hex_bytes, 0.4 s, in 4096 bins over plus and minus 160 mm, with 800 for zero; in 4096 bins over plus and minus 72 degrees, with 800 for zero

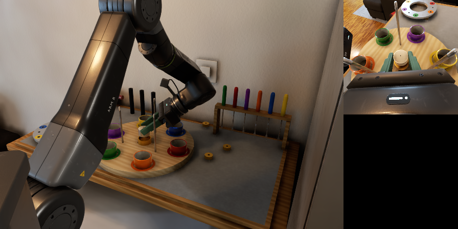R -92 422 805, -82 58 -4, -5 0 100, 37. Base. Camera 511, 0 42 91, 100 1 0

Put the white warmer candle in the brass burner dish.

7D5800822800800800AEA800800800
